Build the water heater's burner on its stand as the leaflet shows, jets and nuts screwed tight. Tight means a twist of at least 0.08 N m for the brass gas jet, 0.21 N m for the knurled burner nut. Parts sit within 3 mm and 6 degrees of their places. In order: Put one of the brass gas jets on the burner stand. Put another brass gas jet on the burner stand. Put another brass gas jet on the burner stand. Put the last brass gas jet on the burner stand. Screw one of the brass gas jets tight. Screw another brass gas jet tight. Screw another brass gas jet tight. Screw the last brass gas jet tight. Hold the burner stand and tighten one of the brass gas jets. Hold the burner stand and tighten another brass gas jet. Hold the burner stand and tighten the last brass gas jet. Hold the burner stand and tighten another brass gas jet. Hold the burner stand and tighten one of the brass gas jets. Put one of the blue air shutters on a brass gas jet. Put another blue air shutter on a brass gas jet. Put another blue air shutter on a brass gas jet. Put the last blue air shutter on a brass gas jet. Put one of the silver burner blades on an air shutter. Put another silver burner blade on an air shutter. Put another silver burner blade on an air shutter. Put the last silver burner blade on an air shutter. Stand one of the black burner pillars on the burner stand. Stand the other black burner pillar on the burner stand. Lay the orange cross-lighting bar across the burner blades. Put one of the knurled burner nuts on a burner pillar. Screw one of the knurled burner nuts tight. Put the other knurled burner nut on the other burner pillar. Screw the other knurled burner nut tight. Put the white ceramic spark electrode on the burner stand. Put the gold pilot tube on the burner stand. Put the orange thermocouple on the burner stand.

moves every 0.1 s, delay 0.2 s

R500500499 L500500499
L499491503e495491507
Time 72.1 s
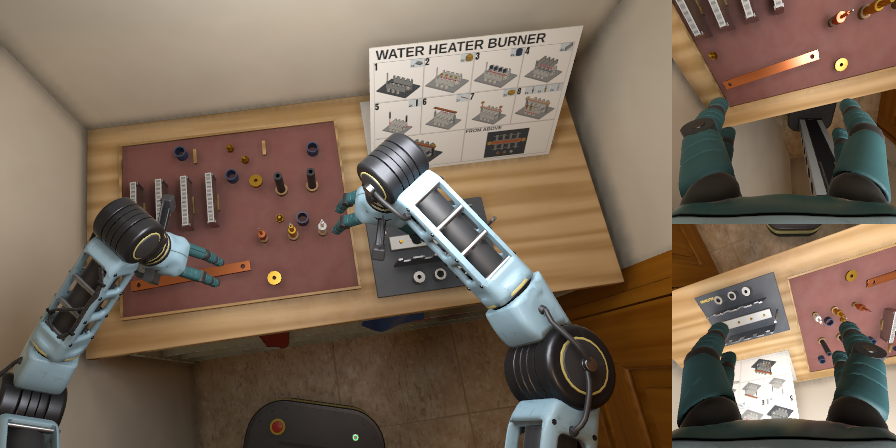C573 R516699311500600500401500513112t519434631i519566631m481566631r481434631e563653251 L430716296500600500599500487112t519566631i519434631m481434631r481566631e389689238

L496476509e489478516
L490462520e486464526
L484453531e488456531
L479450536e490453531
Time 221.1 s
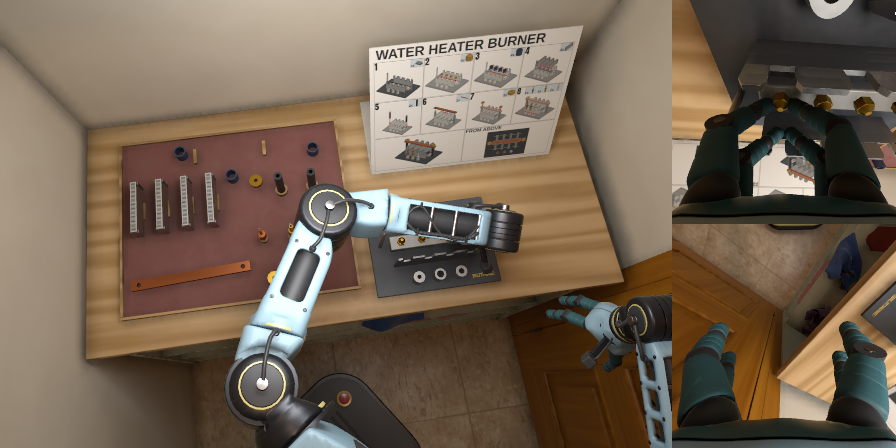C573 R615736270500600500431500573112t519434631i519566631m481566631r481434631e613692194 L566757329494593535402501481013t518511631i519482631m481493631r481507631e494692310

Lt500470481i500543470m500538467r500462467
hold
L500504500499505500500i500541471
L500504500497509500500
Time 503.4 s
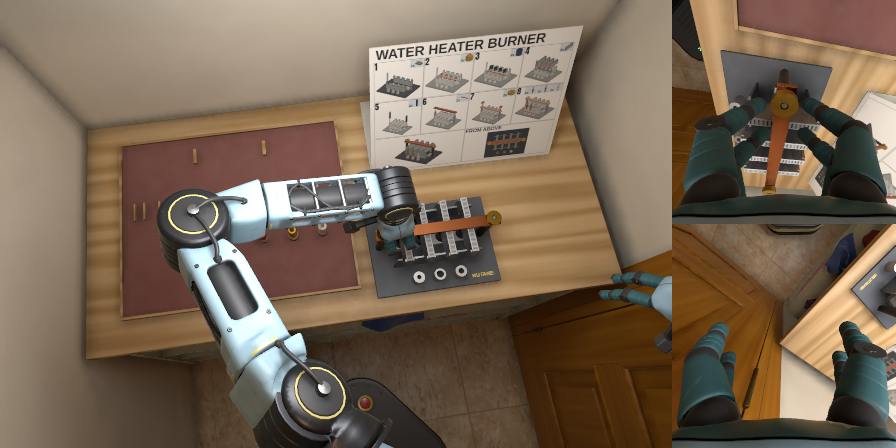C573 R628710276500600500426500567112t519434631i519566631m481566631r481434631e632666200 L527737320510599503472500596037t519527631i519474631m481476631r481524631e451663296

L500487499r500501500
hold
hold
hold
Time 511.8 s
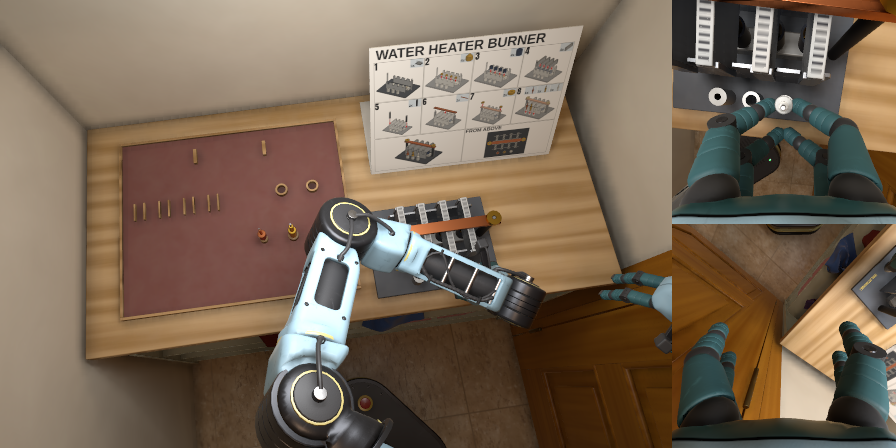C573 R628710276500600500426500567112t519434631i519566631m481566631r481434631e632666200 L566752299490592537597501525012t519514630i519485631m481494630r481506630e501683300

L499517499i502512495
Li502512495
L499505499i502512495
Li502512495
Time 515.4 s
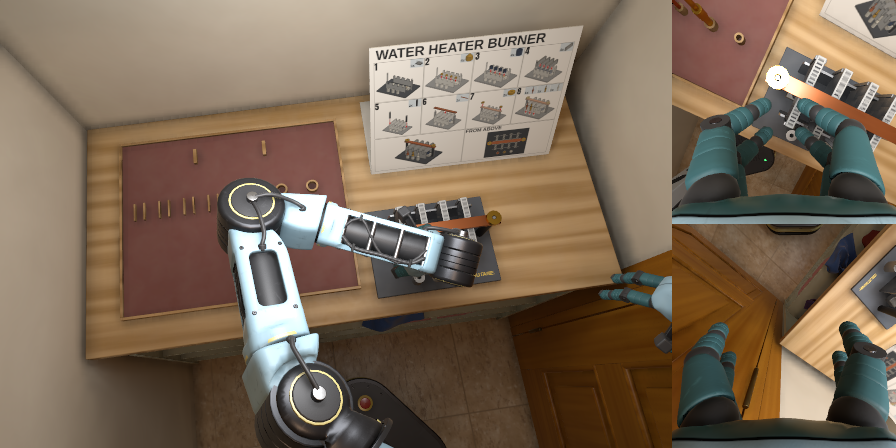C573 R628710276500600500426500567112t519434631i519566631m481566631r481434631e632666200 L525731311478593531580499561026t519521631i519479631m481479631r481521631e459666300

L412491526499475501500
L420505523500477500500
L431521520500481500500
L452536513500487500500
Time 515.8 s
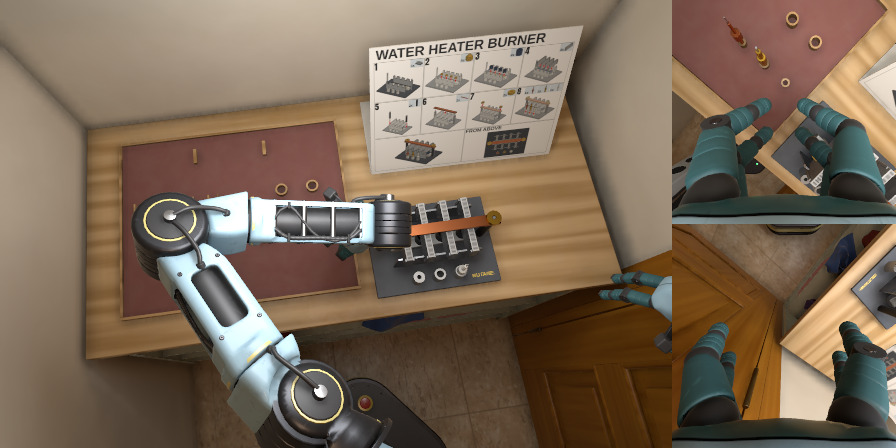C573 R628710276500600500426500567112t519434631i519566631m481566631r481434631e632666200 L499728318471593523562500578026t519521631i519479631m481479631r481521631e444656291

L472540507
L488531502501497501500
hold
L499506499
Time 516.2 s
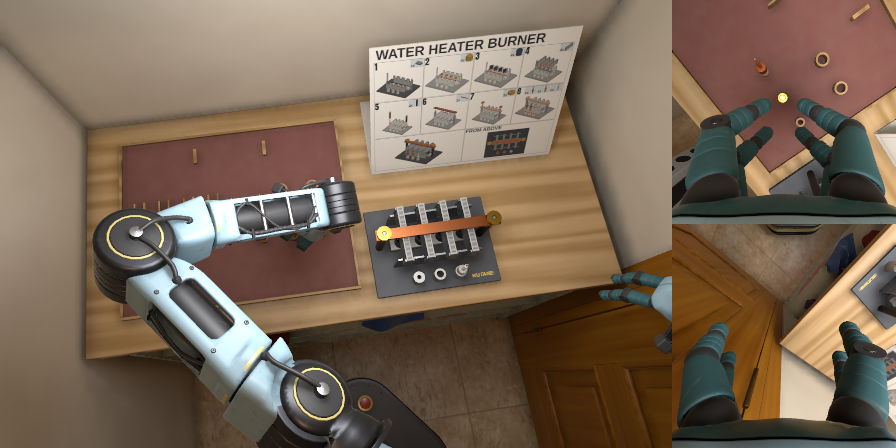C573 R628710276500600500426500567112t519434631i519566631m481566631r481434631e632666200 L480738323467593517547500588026t519521631i519479631m481479631r481521631e438651285

hold
hold
hold
L501513499
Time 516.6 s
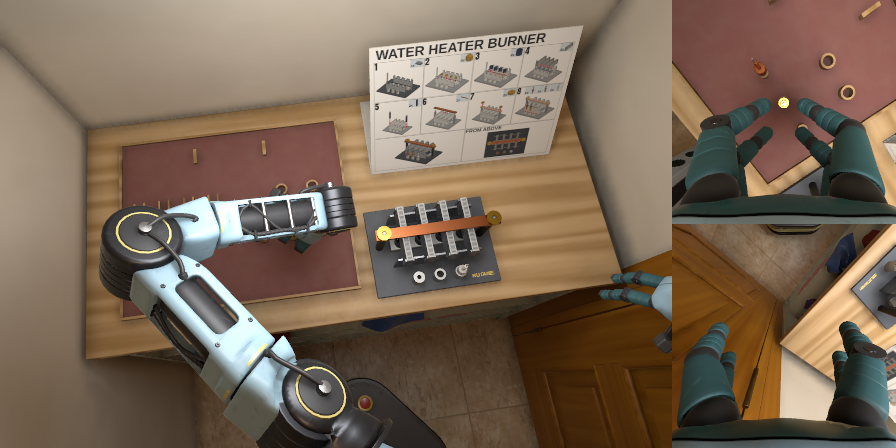C573 R628710276500600500426500567112t519434631i519566631m481566631r481434631e632666200 L480741323467593518547500589026t519521631i519479631m481479631r481521631e439652285

L501525498
L500536498
L500539498
L500536499500500499500
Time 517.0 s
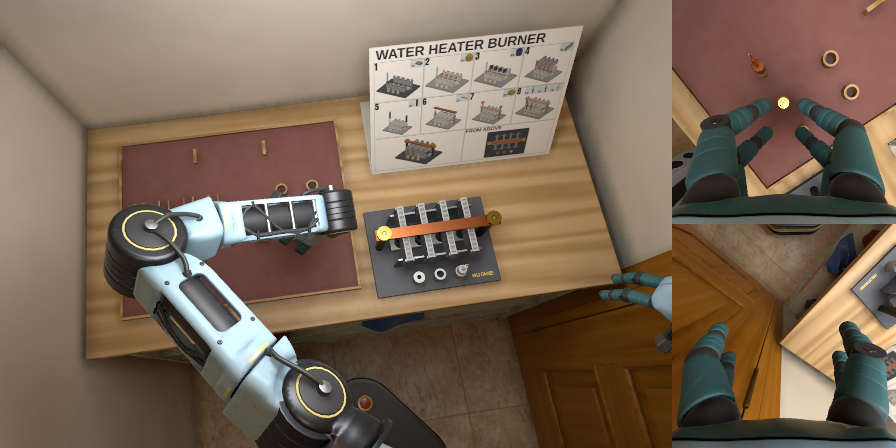C573 R628710276500600500426500567112t519434631i519566631m481566631r481434631e632666200 L480747323467593517546500589026t519521631i519479631m481479631r481521631e440654287

L500530498
L500519499
hold
hold
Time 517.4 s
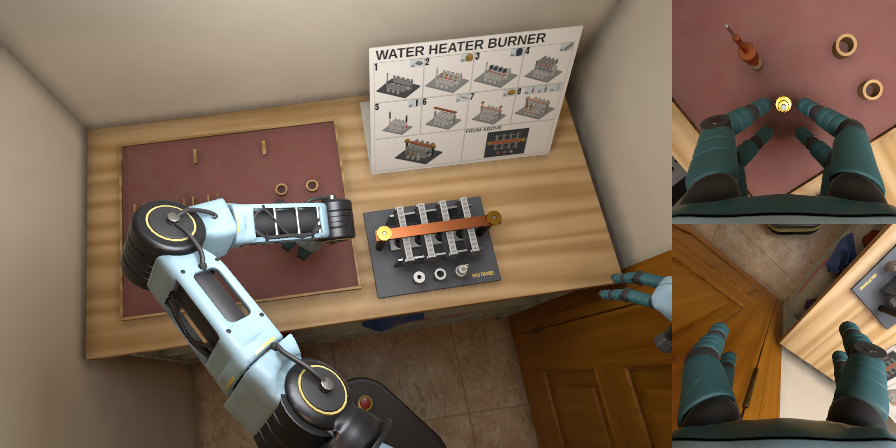C573 R628710276500600500426500567112t519434631i519566631m481566631r481434631e632666200 L480757323467593517546500589026t519521631i519479631m481479631r481521631e443659290

Lt500495500i500505500m500506500r500495500
hold
Lt500495500i500505500m500506500r500494500
Lt500495500i500505500m500506500r500494500
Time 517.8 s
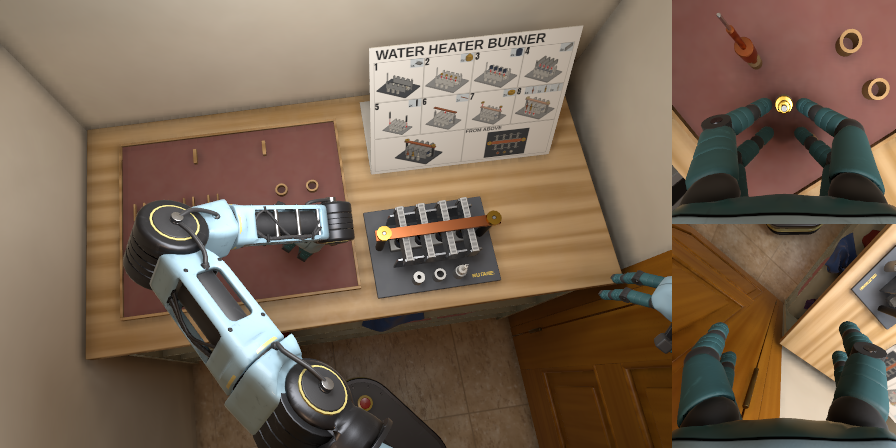C573 R628710276500600500426500567112t519434631i519566631m481566631r481434631e632666200 L480758323467593517546500589019t519518631i519482631m481483632r481518631e444659290

Lt500495500i500505500m500506500r500495500
Lt500501500i500500499m500506500r500494500
Lm500506500r500494500
Lm500506500r500494500
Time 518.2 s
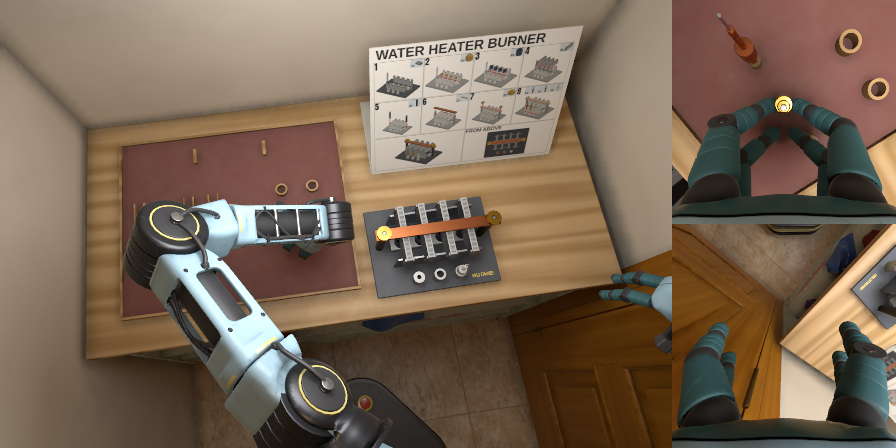C573 R628710276500600500426500567112t519434631i519566631m481566631r481434631e632666200 L480758323467593517546500589014t519515632i519484632m481489632r481513631e444659290

Lr500494500
Lt500496499i500504499m500504498r500497498
Lt500493498i500509498m500509495r500492496
Lt500491497i500512496m500512493r500489494
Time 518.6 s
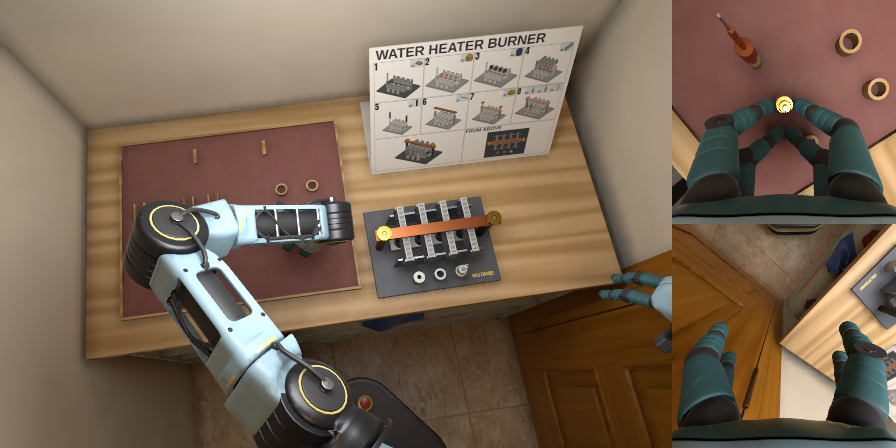C573 R628710276500600500426500567112t519434631i519566631m481566631r481434631e632666200 L480758323467593517546500589017t519517631i519484630m481494632r481507632e444659290

Lm500511494
Li500511496
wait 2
L500485498
L503468498500501500500
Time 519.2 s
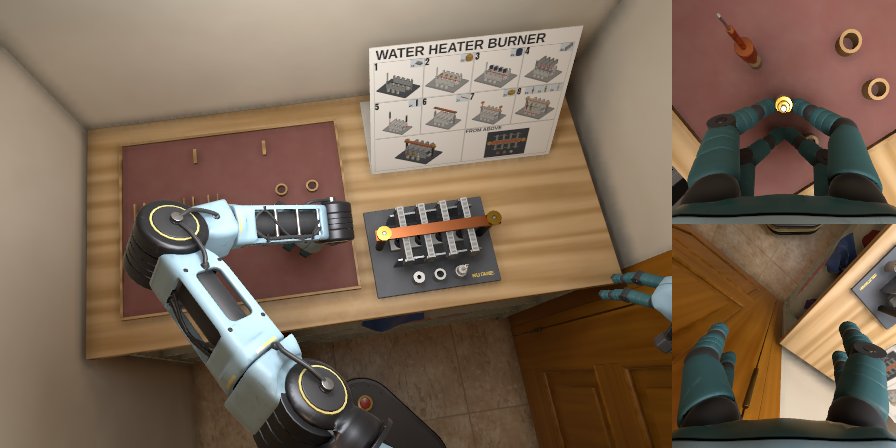C573 R628710276500600500426500567112t519434631i519566631m481566631r481434631e632666200 L480758323467593517546500589013t519514631i519485631m481495631r481507631e444659290

L512448494500504500500
L524438489500509500500
L540438483500516501500
L554446478500522501500
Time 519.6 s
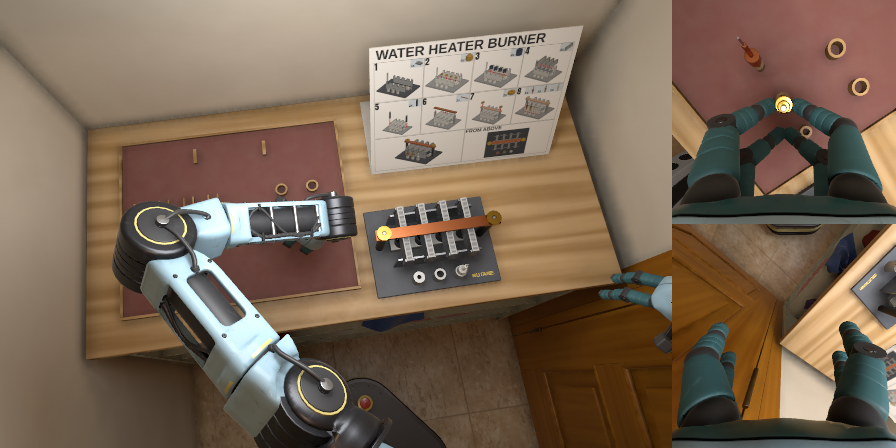C573 R628710276500600500426500567112t519434631i519566631m481566631r481434631e632666200 L483745322468593519550499587013t519514631i519485631m481495631r481507631e440654287

L565458473500527501500
L572468471500529501500
L575477469500531501500e542525531
L578484469500532500500e551526532
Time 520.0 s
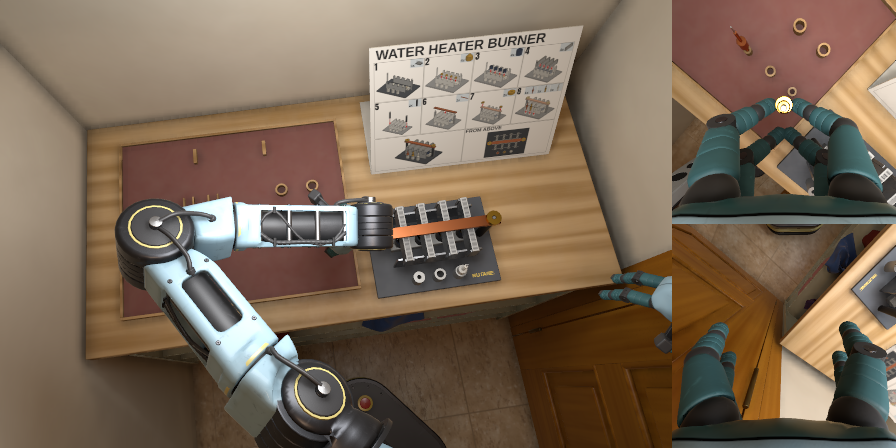C573 R628710276500600500426500567112t519434631i519566631m481566631r481434631e632666200 L502729315474593527571500571013t519514631i519485631m481495631r481507631e444656291

L579490469500533500500e560526530
L579497469500533500500
L578509470500533500500
L574522471500531499500
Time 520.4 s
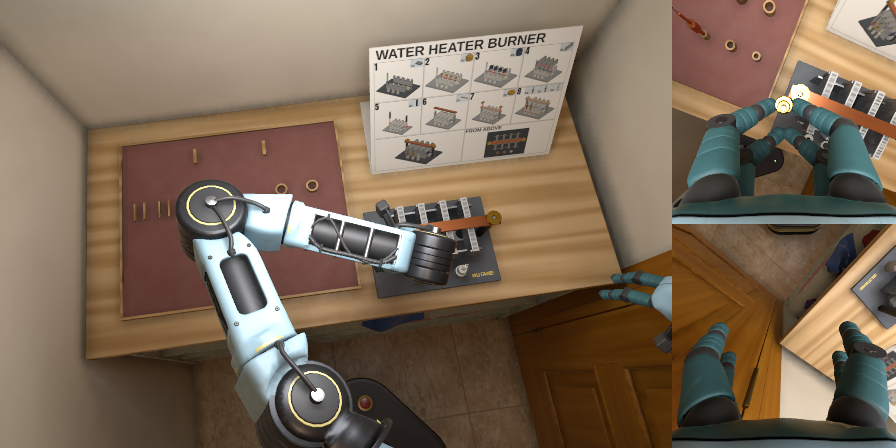C573 R628710276500600500426500567112t519434631i519566631m481566631r481434631e632666200 L525725307483593534589500545013t519514631i519485631m481495631r481507631e457663299

L561538475500526499500
L546549481500520499500
L528552488500513499500
L515547493500508499500
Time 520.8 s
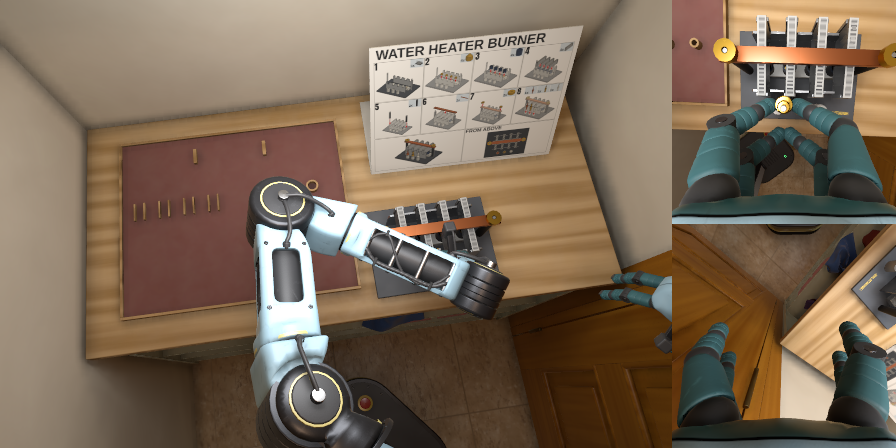C573 R628710276500600500426500567112t519434631i519566631m481566631r481434631e632666200 L550734299495593537599501512013t519514631i519485631m481495631r481507631e482675304

L506533496
hold
hold
hold
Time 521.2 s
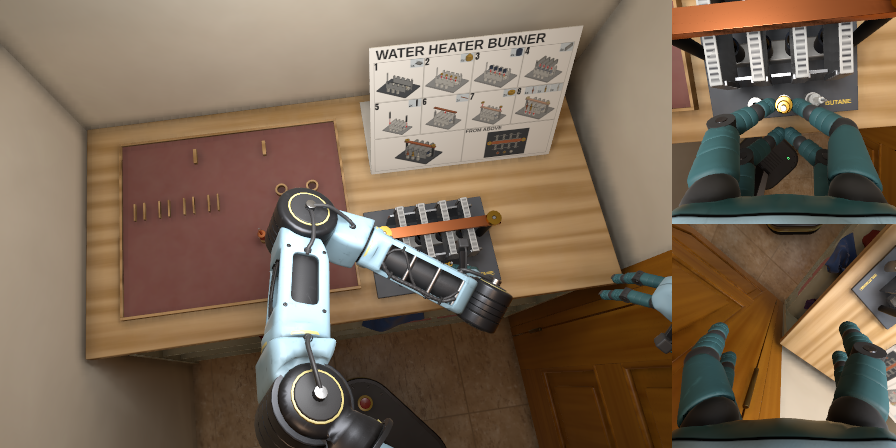C573 R628710276500600500426500567112t519434631i519566631m481566631r481434631e632666200 L554746297497593538600501505013t519514631i519485631m481495631r481507631e486679303

hold
hold
L499509500
L498515500
L498515500
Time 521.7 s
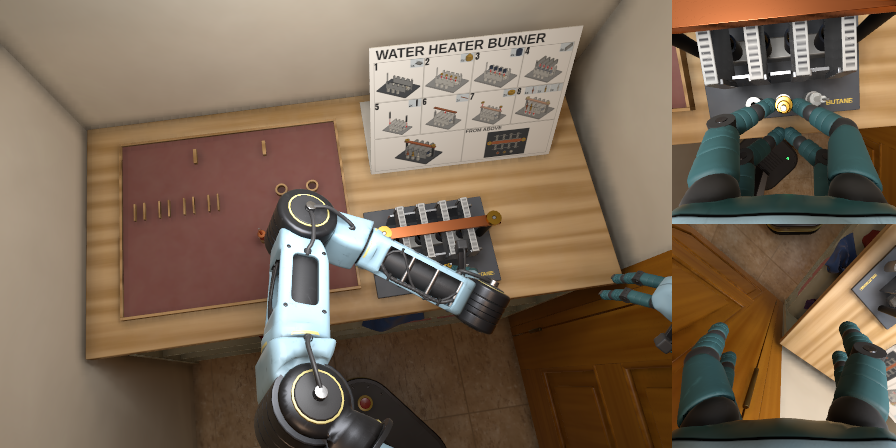C573 R628710276500600500426500567112t519434631i519566631m481566631r481434631e632666200 L554747297498593538600500505013t519514631i519485631m481495631r481507631e485680302

hold
L499504499500500500500
hold
hold
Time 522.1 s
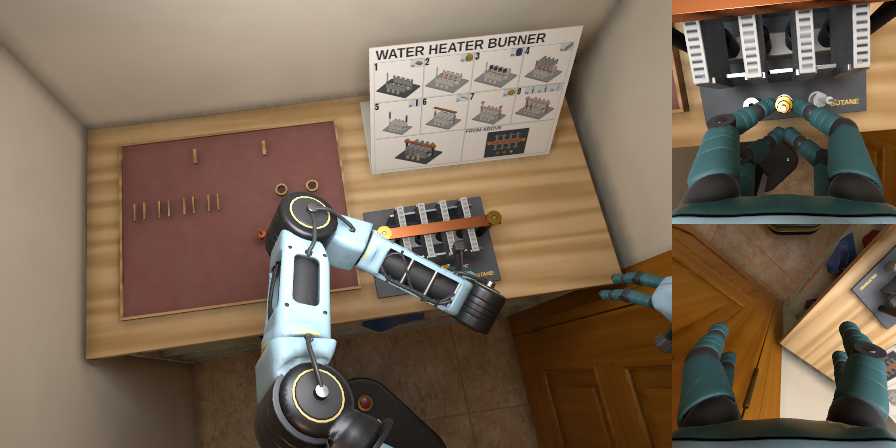C573 R628710276500600500426500567112t519434631i519566631m481566631r481434631e632666200 L554751297498593538600500505013t519514631i519485631m481495631r481507631e485681302

hold
L500508499
L500516499
L500519499
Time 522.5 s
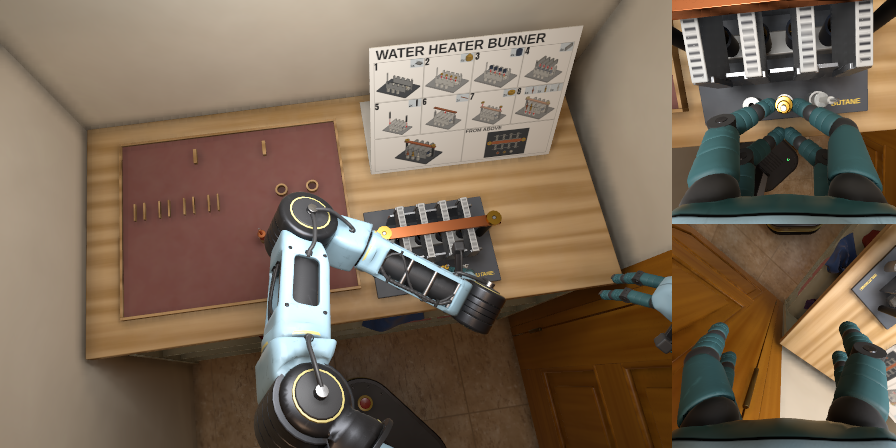C573 R628710276500600500426500567112t519434631i519566631m481566631r481434631e632666200 L554751297498593537600501505013t519514631i519485631m481495631r481507631e486682302

L499517499
L499510499
L499506499
hold
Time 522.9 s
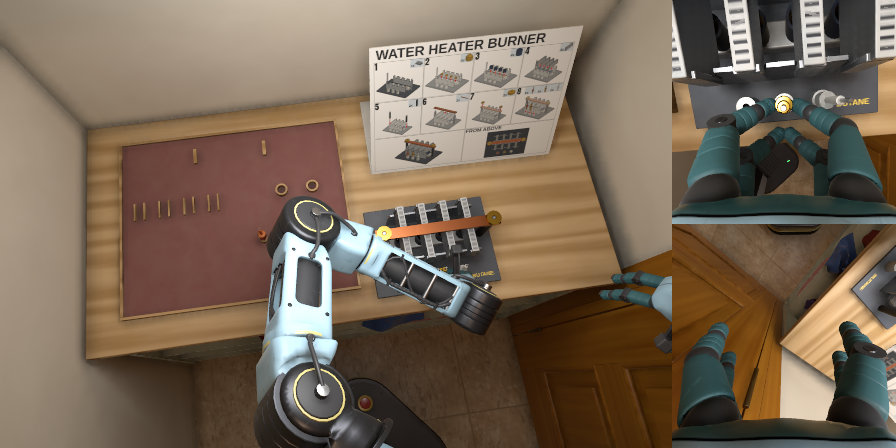C573 R628710276500600500426500567112t519434631i519566631m481566631r481434631e632666200 L554757297498593537600501505013t519514631i519485631m481495631r481507631e486684301

hold
Lt500495499i500509497m500508497r500492497
Lt500498500i500503499m500503499r500497499
Lt500501500i500499500m500499500r500501500
